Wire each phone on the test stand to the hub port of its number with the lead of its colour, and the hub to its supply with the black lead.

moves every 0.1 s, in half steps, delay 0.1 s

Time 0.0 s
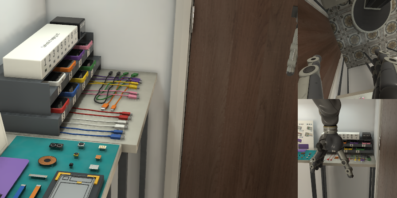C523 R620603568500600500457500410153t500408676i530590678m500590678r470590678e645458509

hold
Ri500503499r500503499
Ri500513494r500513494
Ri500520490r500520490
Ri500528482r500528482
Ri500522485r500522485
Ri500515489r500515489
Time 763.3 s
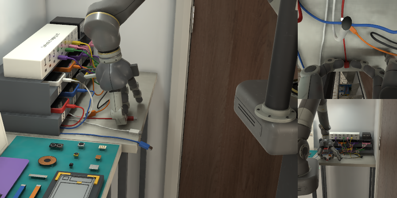C523 R492641544521597507507491599016t500479658i530610668m500518660r470605671e551508541

Rt500505500i500514490m500495500r500519486
R499502498i500515489
R496502498t500505500m500495500
Rt500500499m500499500
R500502500t500502498i500499500m500494497r500499500
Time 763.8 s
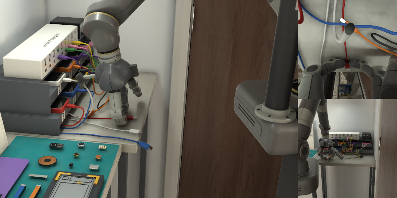C523 R491641544522597506507492599010t500482658i530624657m500515661r470624658e551508541

Ri500497502r500498502
Ri500497502r500496503
Rt500503499i500495504m500494497r500495504
Rm500493497
R500494500t500504498i500495504m500492496r500495504
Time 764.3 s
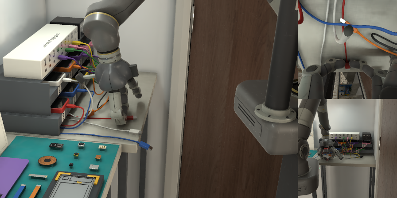C523 R491641544522597506507492599010t500482657i530619662m500515660r470618662e551508541

R502488499i500495504r500495503
R511488498503498501500t500505498i500495504m500491496r500495504
R519486497t500506497i500495504m500490495r500495503
R526478496504500500500i500495503r500496503
R535468495504500500500t500507497i500495503m500489494r500496503
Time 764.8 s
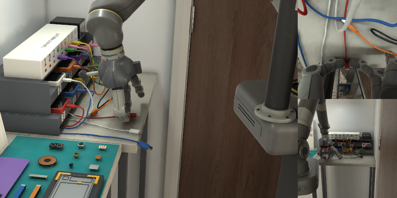C523 R495637543521597509506490599009t500482658i530612667m500514660r470611667e555505539

R539456494504498500500
R536452497503498498500t500508496i500497502m500487493r500496502
R521472499t500509496i500497502m500486493
Rt500509495i500497502m500486492r500497501
Rt500510495m500485492r500498501
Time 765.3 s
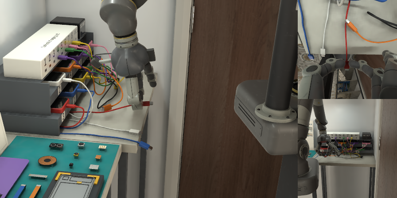C523 R502629543522597511505488599009t500482658i530607670m500514660r470606670e563499536

Rt500510494i500498501m500484491
R500498500t500511494i500498501
Ri500498501m500483490r500498501
hold
Rt500512493i500497501m500481489r500497502
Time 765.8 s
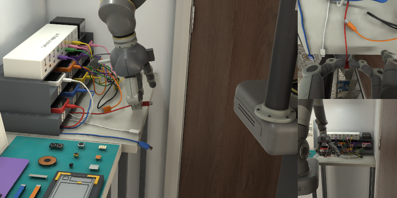C523 R502629543522597511505488599008t500482658i530604671m500514660r470604671e563499537

hold
R504488500504490500500t500513492i500497502m500480488r500497502
R511470498508476497500
R517454497511462495500t500514491i500497502m500479486r500497502
R521444499514452496500
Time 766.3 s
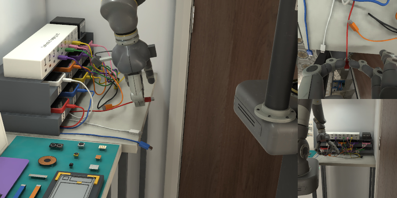C523 R504623543521596520488482598008t500482658i530601674m500514660r470600674e567496533

R513438499514438500500t500515491i500496502m500477486r500497501
R503438501512422504500
R490444504508414509500t500515490i500497501m500477485r500497501
R478452507502410511500
R472462508498416508500
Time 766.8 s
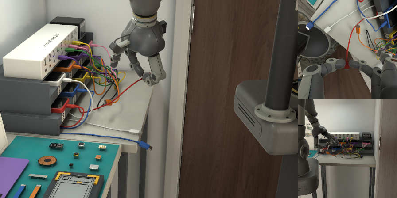C523 R502608544493594534427472563008t500482659i530596676m500514661r470596675e589487527

R471470506497426507500
R471476506496432505500i500499501r500498501
R471482506498440504500
R473488505500450500500
R473492505502454499500
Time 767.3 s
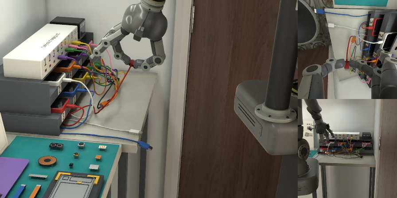C523 R494602545473594521405470509008t500482659i530595676m500514661r470595676e597485526

R473492505502454499500
R473492505502454499500
R470496505503454498500
R468498506505452497500
R468498506505452497500
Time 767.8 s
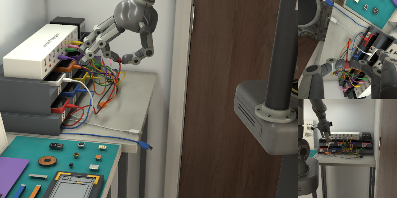C523 R486600546468594511410473465008t500482659i530595677m500514661r470594676e593486529

R459500507508442497500
R449504509510432496500
R440506509510426494500
R433508509514422491500
R433508509515424493500
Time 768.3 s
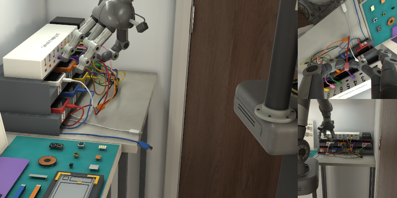C523 R471601547470595499449483415008t500482659i530595677m500514661r470594676e580491540

R439510508515434493500
R451508505513446494500e446532527
R463506502512458493500
R475504502510472494500
hold
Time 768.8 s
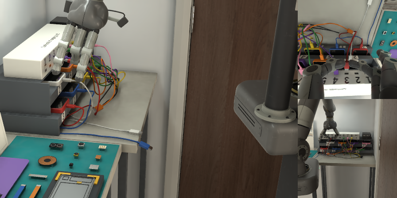C523 R458603548479598498494496400008t500482659i530595677m500514661r470594676e566500548

R501500502500498500500
hold
R500500500
hold
Ri500514492r500513493
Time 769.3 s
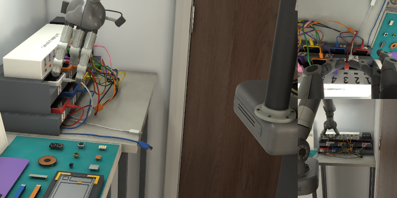C523 R458604548479598498495496400008t500482659i530595677m500514661r470594676e565500548

Rr500514493
Ri500514492r500514492
Ri500513491r500513491
Ri500513491r500513491
Ri500512491r500513490
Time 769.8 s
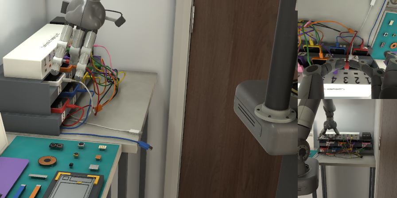C523 R458603549479598498495496400008t500482659i530615664m500514661r470615665e565500548

Ri500509493r500509493
Ri500507494r500507494
hold
hold
R489498502500500493500
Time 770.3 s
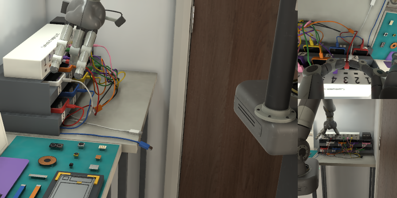C523 R458603549479598498495496400008t500482659i530625656m500514661r470625656e565500548

R481496503500500488500
R478500502
R482500502
R488500500
R489504502
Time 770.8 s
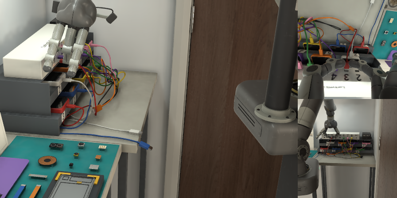C523 R454603549484599497494496400008t500482659i530626656m500514661r470625656e559504549

R492504503
R496500500
hold
hold
hold
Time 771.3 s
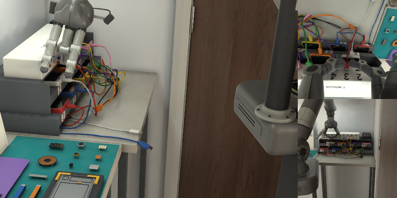C523 R452604549484599498494497400008t500482659i530626656m500514661r470625656e558505549

hold
hold
R498500501501500502500
R498500501501500513500
R500500500503500527500
R503498501505502537500
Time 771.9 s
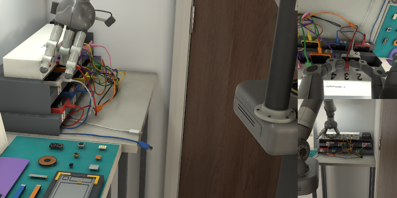C523 R452604549474597499495497400008t500482659i530626656m500514661r470625656e563502549

R502500499506502543500
R502500499506502543500
R502498499506504543500
R500500500505504535500
R499498498505502523500
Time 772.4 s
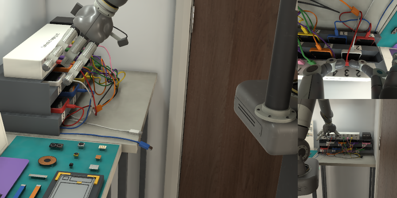C523 R452604549440580505492500400008t500482659i530626656m500514661r470625656e576494543

R497500499504500518500
R500500500503500517500
R500498500502500511500
hold
hold
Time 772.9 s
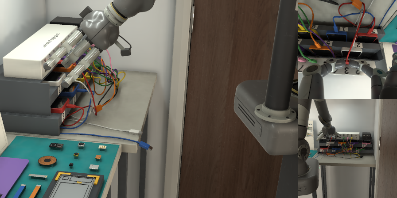C523 R452604549431572506491501400008t500482659i530626656m500514661r470625656e577492537

hold
R493500500t500504498i500498502m500495497r500498502
R490500499t500510495i500495505m500486492r500493506
R484500501t500515491i500493506m500478486
R482502502t500516490i500493506m500476484r500493506
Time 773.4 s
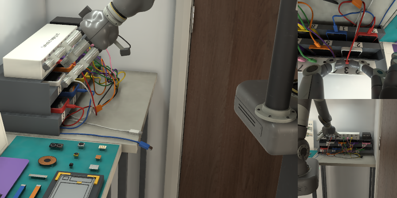C523 R451604549431572507491501400008t500482658i530622659m500514660r470621660e576492537

R479500501i500492506m500476485r500492506
R478502502i500492506r500492506
Ri500492506r500492506
Rt500516491i500492505r500492505
Ri500492505r500492505
